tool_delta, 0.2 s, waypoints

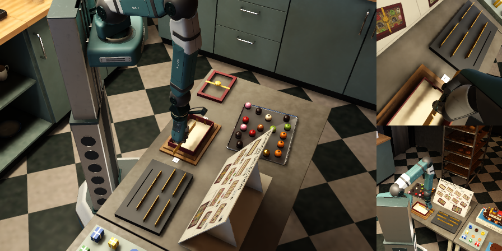R 14 1150 1070, 30 80 52, -44 61 -66, 0, tips 16 51 120, 20 39 68, 4 50 121. Base. Camera 1231, 1 71 70, 100 -2 0

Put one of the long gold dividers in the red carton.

R508455544499498499500t493509495i500498500m500499499 B500500500
